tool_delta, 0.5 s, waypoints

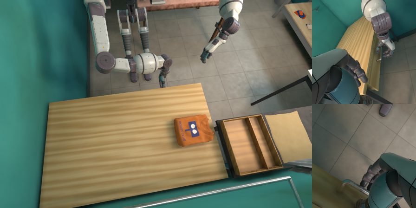R 99 1118 540, 13 53 -84, -9 85 52, 30, tips 21 33 153, 30 84 155, 6 83 154. L 413 890 692, 3 99 -17, 78 8 62, 34, tips 21 -31 153, 30 -85 154, 5 -85 154. Base. Camera 1814, 3 94 33, 100 -3 0

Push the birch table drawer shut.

R501498443498501504499t500500500i501501500m500500500 L500500500500500500501i500500500m500500499
